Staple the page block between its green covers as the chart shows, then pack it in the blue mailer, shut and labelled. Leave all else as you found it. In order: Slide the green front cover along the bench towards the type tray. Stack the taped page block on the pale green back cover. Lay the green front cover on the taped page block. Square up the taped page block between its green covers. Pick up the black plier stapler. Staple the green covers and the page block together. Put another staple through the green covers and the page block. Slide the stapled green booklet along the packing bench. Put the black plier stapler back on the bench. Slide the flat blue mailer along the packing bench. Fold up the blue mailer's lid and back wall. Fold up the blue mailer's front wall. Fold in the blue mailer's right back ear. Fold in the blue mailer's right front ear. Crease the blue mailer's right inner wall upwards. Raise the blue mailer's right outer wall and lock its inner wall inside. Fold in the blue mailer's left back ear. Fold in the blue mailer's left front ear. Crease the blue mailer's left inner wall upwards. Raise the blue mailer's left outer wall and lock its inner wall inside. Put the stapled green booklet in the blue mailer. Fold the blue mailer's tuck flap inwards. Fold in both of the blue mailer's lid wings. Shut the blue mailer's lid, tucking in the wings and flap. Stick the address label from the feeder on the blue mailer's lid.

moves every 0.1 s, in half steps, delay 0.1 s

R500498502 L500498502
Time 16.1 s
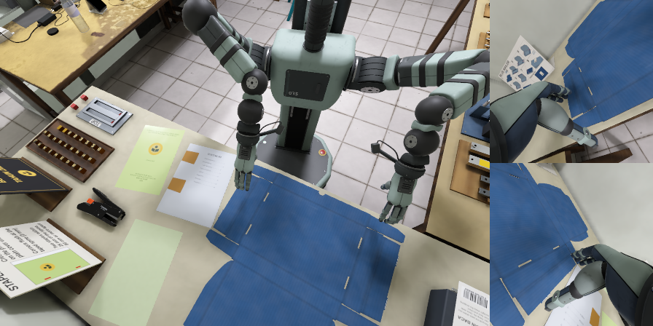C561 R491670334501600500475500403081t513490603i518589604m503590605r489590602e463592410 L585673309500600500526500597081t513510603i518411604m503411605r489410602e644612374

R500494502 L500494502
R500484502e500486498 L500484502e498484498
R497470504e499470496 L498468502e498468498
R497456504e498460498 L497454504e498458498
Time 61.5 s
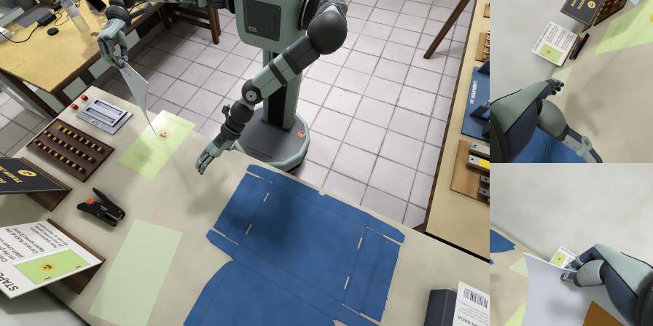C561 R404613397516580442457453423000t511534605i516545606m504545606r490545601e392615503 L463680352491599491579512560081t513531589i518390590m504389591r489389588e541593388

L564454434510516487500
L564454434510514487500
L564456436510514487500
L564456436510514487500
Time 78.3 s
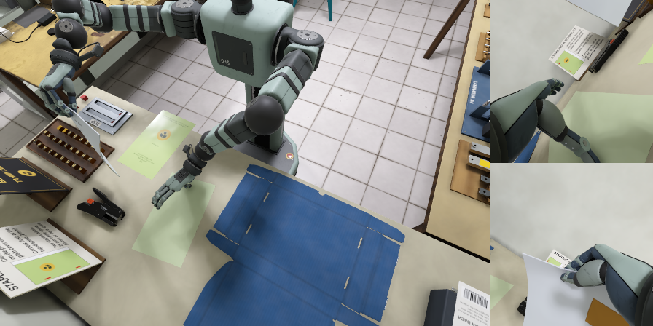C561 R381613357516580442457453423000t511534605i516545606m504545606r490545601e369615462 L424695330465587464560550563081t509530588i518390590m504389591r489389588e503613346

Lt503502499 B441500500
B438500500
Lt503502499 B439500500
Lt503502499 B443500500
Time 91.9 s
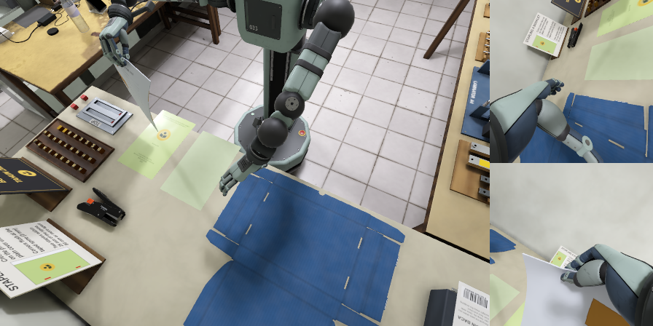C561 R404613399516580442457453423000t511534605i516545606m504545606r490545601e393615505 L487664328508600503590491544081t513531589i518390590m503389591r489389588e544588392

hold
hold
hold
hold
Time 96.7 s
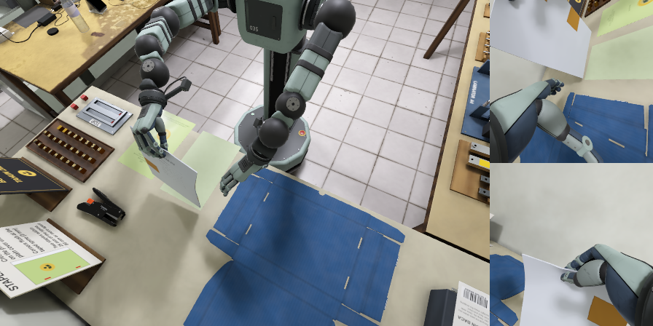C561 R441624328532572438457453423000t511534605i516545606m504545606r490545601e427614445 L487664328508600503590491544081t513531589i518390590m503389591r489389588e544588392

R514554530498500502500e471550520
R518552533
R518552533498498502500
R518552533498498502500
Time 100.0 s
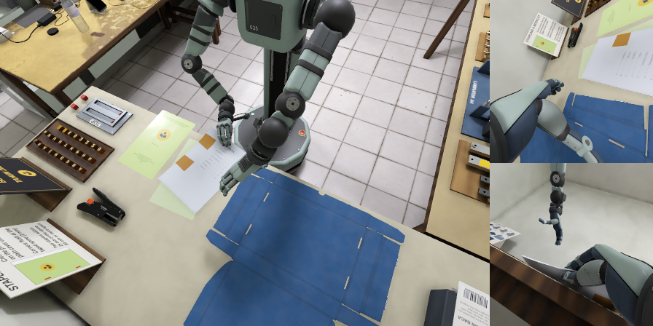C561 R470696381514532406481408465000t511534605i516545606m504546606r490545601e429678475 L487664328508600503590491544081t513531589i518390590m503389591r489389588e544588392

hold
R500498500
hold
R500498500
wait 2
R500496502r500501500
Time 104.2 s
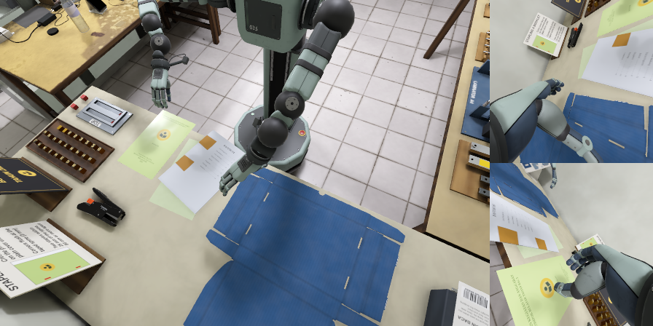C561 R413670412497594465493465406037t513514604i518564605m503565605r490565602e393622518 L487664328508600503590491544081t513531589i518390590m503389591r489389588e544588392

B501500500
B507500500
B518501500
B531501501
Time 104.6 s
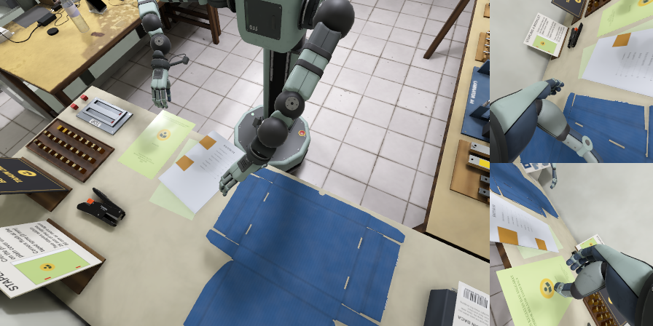C561 R413669411497594465493465407037t513514604i518564605m503565605r490565602e393622517 L487663328508600503590492544081t513531589i518390590m503389591r489389588e544588391

B539501501
B541501501
R502498502 B539501501
R505494509500500500500 B530501501
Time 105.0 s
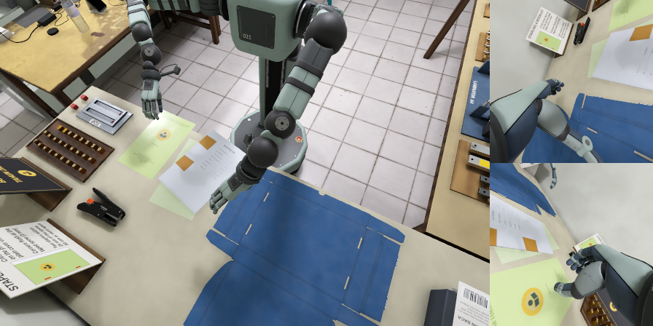C561 R406670396497594466493466406037t513514604i518564605m503565605r490565602e386622503 L479665313508600504589491544081t513531589i518390590m503389591r489389588e536589377

B518501501
hold
hold
hold
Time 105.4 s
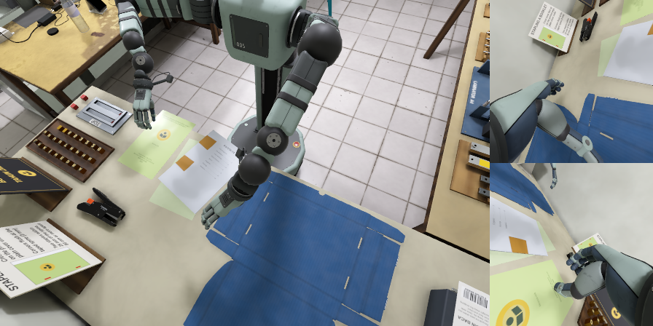C561 R402670388498594466494466406037t513514604i518564605m503565605r490565602e382622495 L476664305508600503589491544081t513531589i518390590m503389591r489389588e533587370

hold
hold
hold
hold
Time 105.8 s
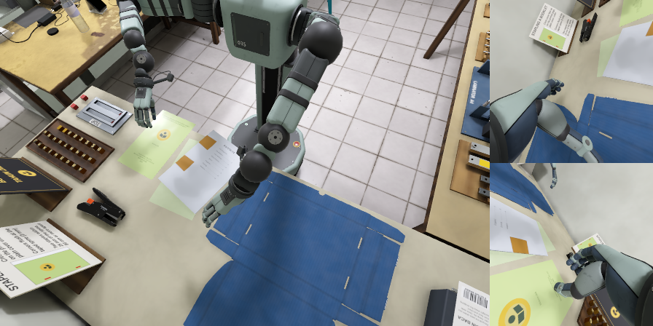C561 R402670389498594466493466406037t513514604i518564605m503565605r490565602e382622495 L476664305508600503589491544081t513531589i518390590m503389591r489389588e533588370

hold
hold
R502498500
R504504488499496504500t500497500i500503500m500503500r500502500 L498508512500496500500
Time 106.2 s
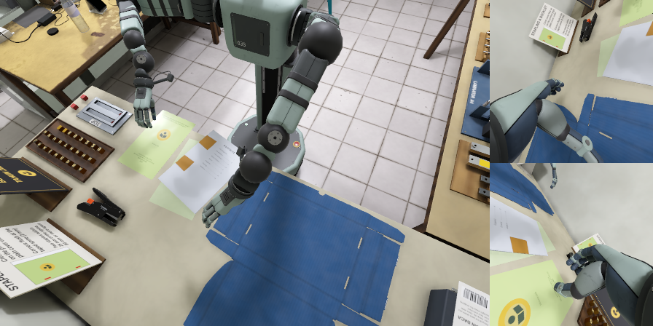C561 R403669389498594466494466406037t513514604i518564605m503565605r490565602e382622495 L476664306508600503589491544081t513531589i518390590m503389591r489389588e533588370

R512512461498484512500t500494500i500506500m500506500r500506500 L492532543500488502500
R519520440499474520500t500491500i500509500m500509500r500509500 L486550569497482504500
R520524432499470524500t500489500i500511500m500510500r500510500 L483556578495478505500
R520524430497470524500t500488500i500511500m500511500r500511500 L483556578497478504500
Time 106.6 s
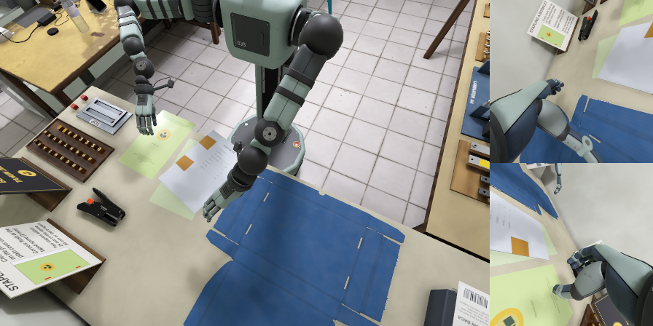C561 R405673380493593465510465407052t513508605i518572605m503572605r490573602e381623483 L474672316506600503585493553081t513531589i518390590m503389591r489389588e532583373

R520524430497470524500t500488500i500511500m500511500r500510500 L485556579497478504500
R520522430497470522500t500489499i500510500m500511500r500511500 L483556578497478504500
R520522432497470522500t500492499i500508499m500509500r500506500 L485556579497478504500
R520524432497472524500r500506500 L485556579497478504500
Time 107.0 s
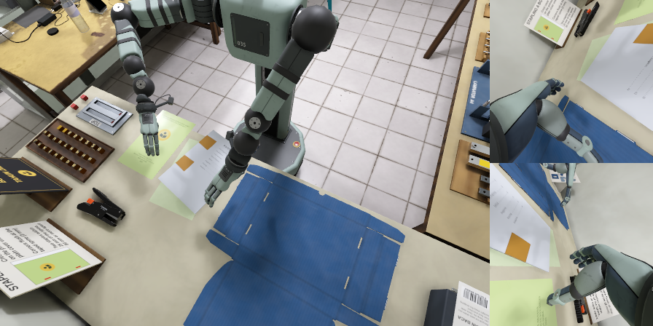C561 R408677366486591461533467412078t513494604i518585605m503584606r490584602e382624471 L470682330503600502576497565081t513531589i518390590m503389591r489389588e529582375

R520524430497472524500r500503500e525516425 L483556578497478504500
R520522430497470522500 L487548567497480504500
R518522432497470522500t500499500 L493526537
R518524432497470524500
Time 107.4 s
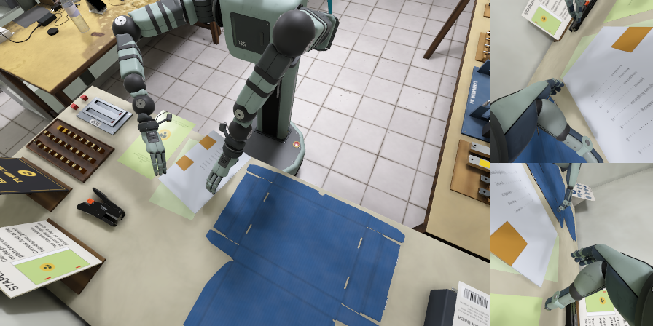C561 R411683350480587455556473422081t513490603i518589604m503589606r490590602e387626456 L467694346500600500565500576081t513531589i518390590m503389591r489389588e518585377

R520522430497470524500
R520522430499472524500
R518524430499472524500
R518522432497472522500
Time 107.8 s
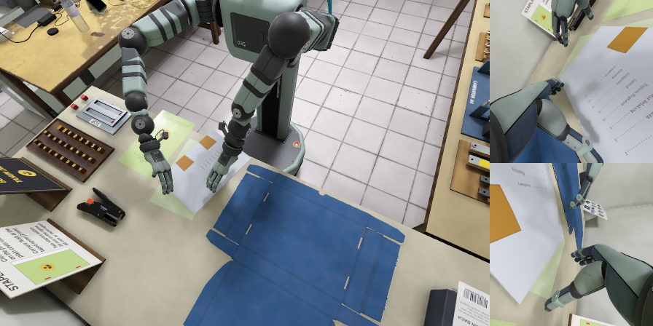C561 R415688335476582449576483437081t513489603i518589604m503589606r490590602e397627439 L467695347500600500564500577081t513531589i518390590m503389591r489389588e517586377

R517522434497472522500
R514518443497476520500
R510508469498486512500
R503498492
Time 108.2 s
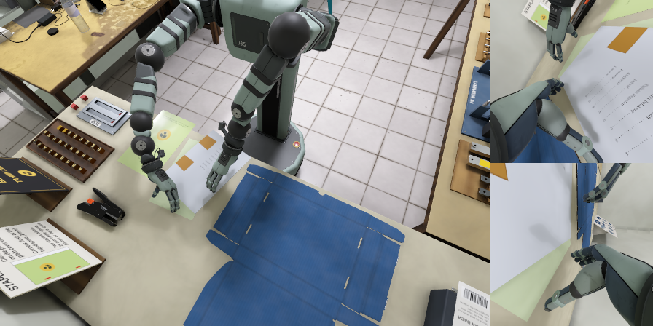C561 R418693320475578442589495455081t513489603i518589604m503589606r490590602e414632424 L467695347500600500564500577081t513531589i518390590m503389591r489389588e517586377

hold
hold
hold
hold
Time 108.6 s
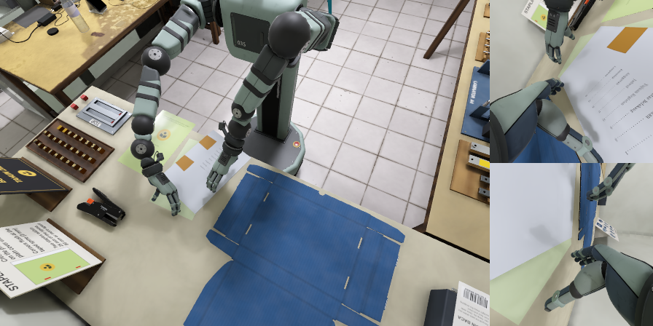C561 R418693319474577441590497457081t513489603i518589604m503589606r490590602e417632422 L467695348500600500564500577081t513531589i518390590m503389591r489389588e517586377

R501498504 L502500500
R501496506 L502500500
hold
hold
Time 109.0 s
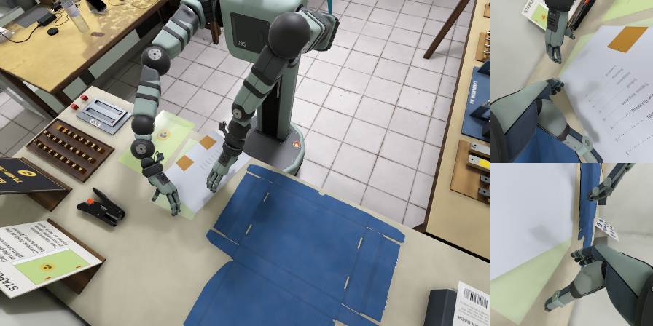C561 R418693319474577441590497456081t513489603i518589604m503589606r490590602e416632422 L467695347500600500564500577081t513531589i518390590m503389591r489389588e517586377

R501500504 L500502500
R501510504 L502514500
R501520504 L502528500
R503526507498500500500 L502534498
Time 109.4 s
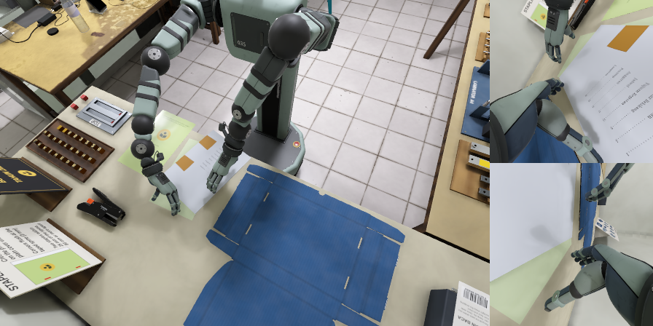C561 R418694319474577441590497456081t513489603i518589604m503589606r490590602e416633422 L467697347500600500564500577081t513531589i518390590m503389591r489389588e517587376

R503522505 L502532498
R503514505 L502518500
hold
L502500502
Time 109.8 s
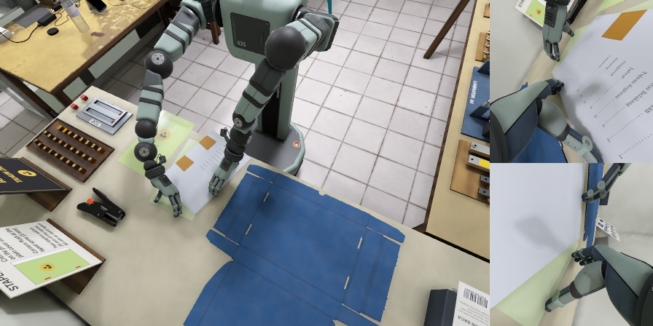C561 R418698319474576441590496456081t512489603i517589604m503589606r490590602e418636422 L467703346500600500564500577081t513531589i518390590m503389591r489389588e515592374

R501502504
Rt502500500
R501504504
R501508504i502500500
Lm500500499
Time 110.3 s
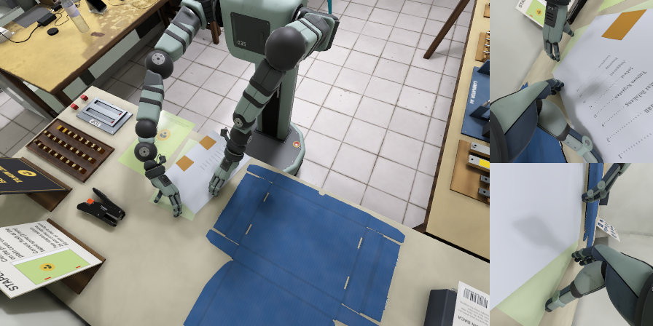C561 R418698319475576440590496456081t512489603i517589604m503589606r490590602e418636422 L467703347500600500564500577081t513531589i518390590m503389591r489389588e515592374

R501510504t503500500
Ri503500500
hold
Lm500500501
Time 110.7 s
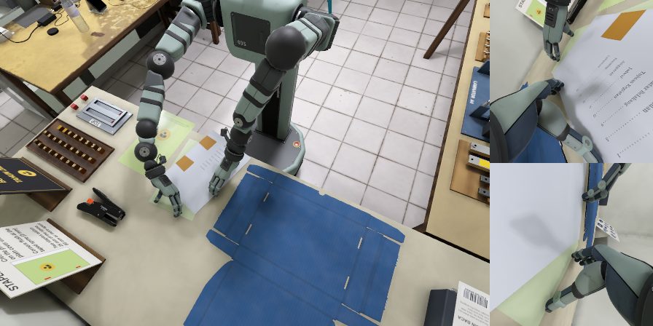C561 R419699319475576440590496457081t511489603i517588604m503589606r490590602e418637422 L467703347500600500564500577081t513531589i518390590m503389590r489389588e515592374

R501510506t504501501
hold
Ri504501500
hold
R501512506t505502501 L500502500
L500506500
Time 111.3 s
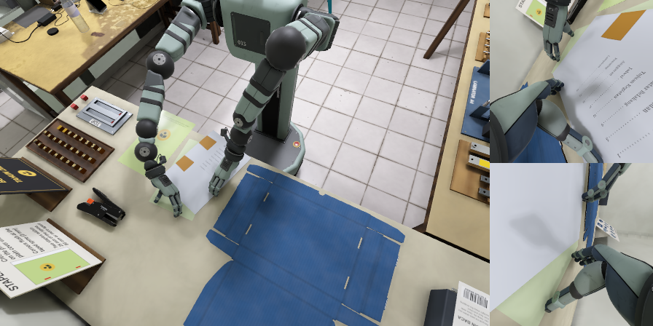C561 R418698319475576440590496456081t512489603i517589604m503589606r490590602e418637422 L467703347500600500564500577081t513531589i518390590m503389591r489389588e515592374

hold
Ri504500500 L502506502
R501514504 Lt499500500
L502506500502500500500
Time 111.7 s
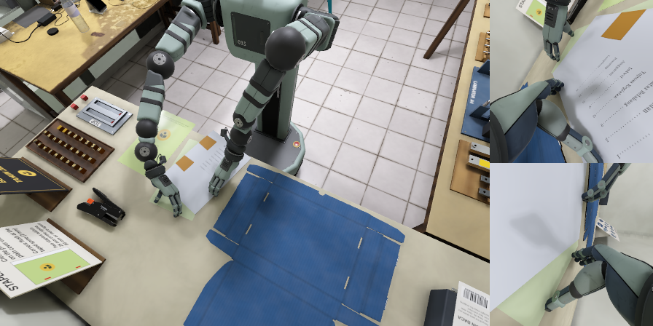C561 R418698319474576440590496456081t512489603i517589604m503589606r490590602e418637422 L467703347500600499564501577081t513531589i518390590m503389591r489389588e515593374

Ri504500500
L502506500m501500500
hold
Rt505502501 L501506504500494500500
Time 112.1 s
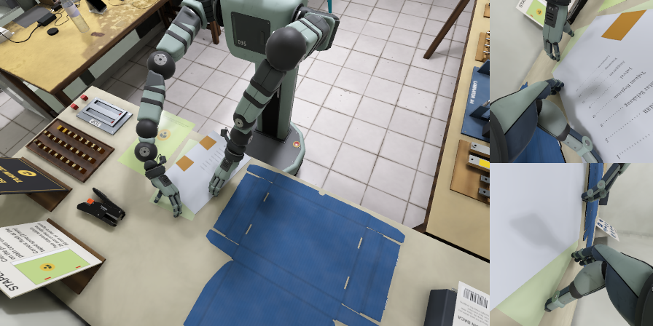C561 R418698319474576440590496456081t512489603i518589604m503589606r490590602e419637422 L467703347499600500564501577081t513531589i518390590m503389591r489389588e515593374

L503504507500490500500
L505504509502488498500
L505506509500486498500m499501500
L505504507500486500500t502500500
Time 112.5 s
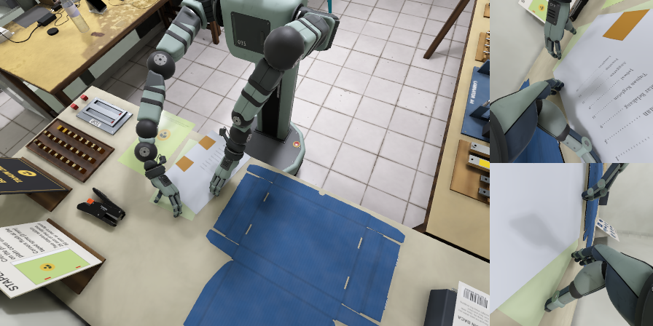C561 R418698319475576440590496456081t512489603i518589604m503589606r490590602e419637422 L467703348500600500559500581081t511531589i518390590m504389590r489389588e514593375

L505504507500486500500
L505504507500486500500
Rt505503501 L503504508500486500500t502500500m499502501
L501504504500486500500
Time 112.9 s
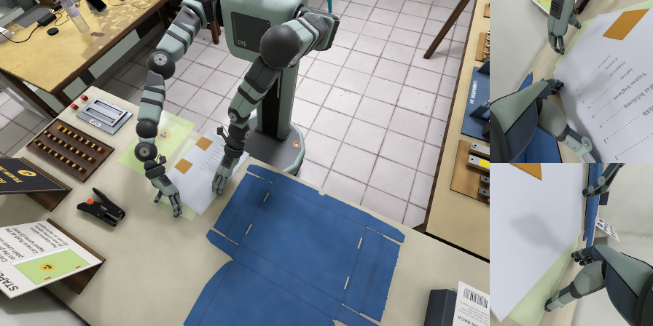C561 R418698319474576440590496456081t513489603i518589604m503589606r490590602e419637422 L468703349500600500551500586081t512531588i518390589m504389590r489389588e512593376

L500506502500486500500t502500501m499502502
L500506500500486500500m498502502
L500506500500486500500
L500506500500486500500
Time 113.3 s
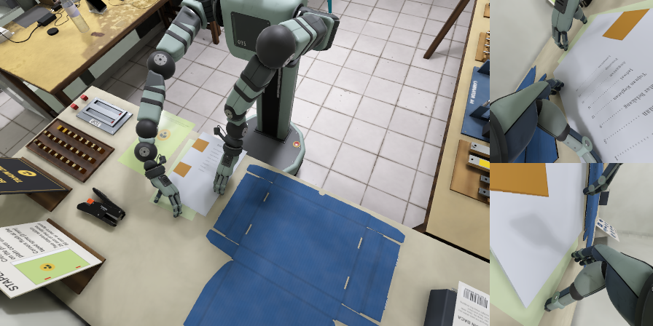C561 R418698319474576440590496456081t513489603i518589604m503589606r490590602e419637422 L468703349500600500543500590081t512532589i518390590m504389590r489389588e510593377

L500506500502488500500
R503514507 L500506500500492500500t503499500m499502502
L502506500500496500500
L502506500
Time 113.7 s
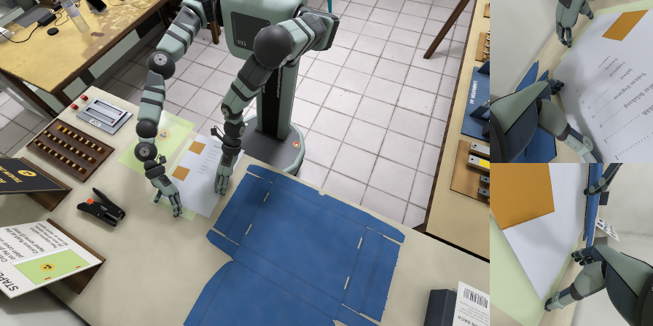C561 R418698319474576440590496456081t512489603i518589604m503589606r490590602e419637422 L468703349500600500536500593081t513532589i518390590m503389590r489389588e508594378

Lt502499501
R503510507i504500499 L502500500
R503486507t506503501i504500499 L502476500
R501460510504502499500 L503450496502502500500t500499501
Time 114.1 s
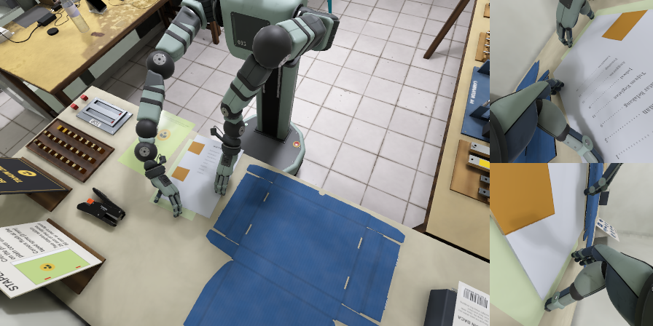C561 R418698319474576440590496456081t513489603i518589604m503589606r490590602e418637422 L468703349500600500535500594081t515531589i518390590m503390591r489389588e508594378

R494450527509510491500t503502501i502502499 L508438475502514498500t498500500m501500500
R489454551515518482500t497499500i498503499 L513440453502526498500m501499499
R487464561518520476500t495498499i497503499 L515446439502532498500
R486468559518522474500 L513450437502534498500m500499499
